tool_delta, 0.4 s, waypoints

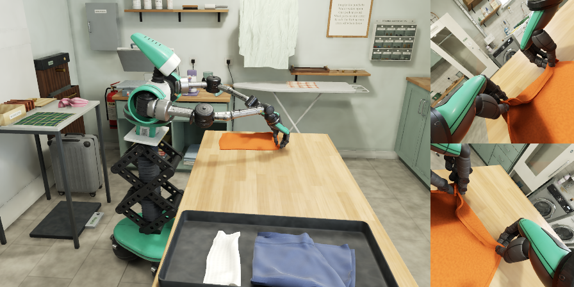R 342 711 1791, -12 99 -3, 98 12 18, 1, tips 17 39 124, 20 57 125, 4 55 125, -13 51 121, -28 53 109. L 354 687 1953, 31 94 -13, -86 34 39, 1, tips 14 -36 125, 21 -54 126, 1 -50 126, -13 -47 121, -28 -49 109. Base. Camera 879, 0 37 93, 100 0 0

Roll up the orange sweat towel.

R499495491485500500499t499514495i500492497m501495498r500500501l500500500 L500500498502500500499t505463482i498521490m503512494r500500500l500499500 B500500500
